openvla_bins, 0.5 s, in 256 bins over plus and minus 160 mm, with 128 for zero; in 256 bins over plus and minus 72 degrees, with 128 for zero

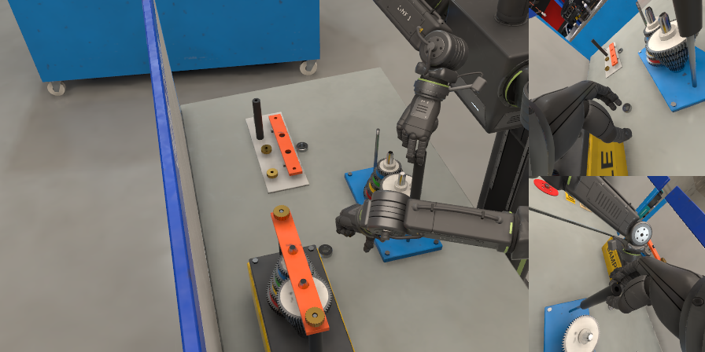R 304 -42 1107, 8 71 70, -54 62 -57, 13, tips 12 27 104, 21 53 105, 6 52 105, -9 36 47, -18 35 42. L 195 128 1158, 7 71 70, 45 60 -66, 42, tips 12 -12 105, 20 -66 105, 6 -67 106, -8 -34 55, -18 -33 50. Base. Camera 1047, -8 -71 -70

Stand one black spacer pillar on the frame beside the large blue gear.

131 146 148 128 128 128 1 128 128 128 128 128 128 128 128 128 128 128 128 128 128 128 128 128 128 128 128 128 132 128 128 128 128 128 128 128 128 128 128 128 128 128 128 128 128 128 128
